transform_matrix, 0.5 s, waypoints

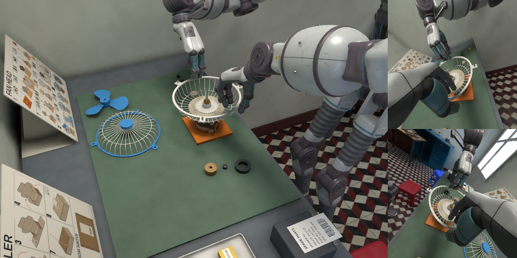R 548 -242 187, 1 2 -100, 13 99 2, 28, tips 21 34 153, 33 82 154, 9 83 154. L 508 -13 183, 2 0 -100, -37 93 0, 32, tips 21 -32 153, 33 -85 154, 9 -85 154. Base. Camera 943 701 844, -28 -68 -68, -92 40 -2
right matrix: -0.992 0.130 0.009 0.548 0.130 0.991 0.017 -0.242 -0.007 0.018 -1.000 0.187; gripper: 0.028; thumb: 0.021 0.034 0.153; index: 0.033 0.082 0.154; middle: 0.009 0.083 0.154
left matrix: -0.930 -0.367 0.022 0.508 -0.367 0.930 0.004 -0.013 -0.021 -0.005 -1.000 0.183; gripper: 0.032; thumb: 0.021 -0.032 0.153; index: 0.033 -0.085 0.154; middle: 0.009 -0.085 0.154
base: 0.000 0.000 0.000

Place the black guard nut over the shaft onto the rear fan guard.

right matrix: -0.916 0.399 0.050 0.616 0.402 0.907 0.124 -0.260 0.004 0.133 -0.991 0.201; thumb: 0.022 0.035 0.153
left matrix: -0.996 -0.084 0.009 0.521 -0.084 0.996 -0.003 0.053 -0.008 -0.004 -1.000 0.176; gripper: 0.067; thumb: 0.021 -0.014 0.153; index: 0.033 -0.102 0.154; middle: 0.009 -0.102 0.154
